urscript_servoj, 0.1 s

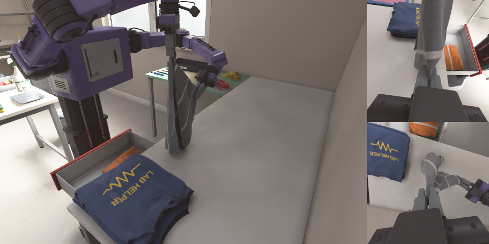R joints 120 11 92 80 -16 -127 -80, 439 34 1262, 0 0 -100, -31 95 0, 10. L joints 92 63 77 97 -15 -83 -63, 473 185 1044, -22 -74 -64, -96 28 1, 7. Torso joints 826. Base. Camera 843 -617 1416, -41 76 -50, 88 48 0
servoj([2.0992, 0.1840, 1.6051, 1.3992, -0.2815, -2.2176, -1.3933]) # right
rq_move(227) # right
servoj([1.6105, 1.1073, 1.3485, 1.6858, -0.2602, -1.4544, -1.1034]) # left
rq_move(235) # left
set_torso([0.826])
set_base([0.000, 0.000, 0.0000])

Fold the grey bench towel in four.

servoj([2.1341, 0.2256, 1.5790, 1.4621, -0.2652, -2.1801, -1.3081]) # right
rq_move(248) # right
servoj([1.7494, 1.1802, 1.3228, 1.8049, -0.3934, -1.4974, -0.9104]) # left
rq_move(238) # left
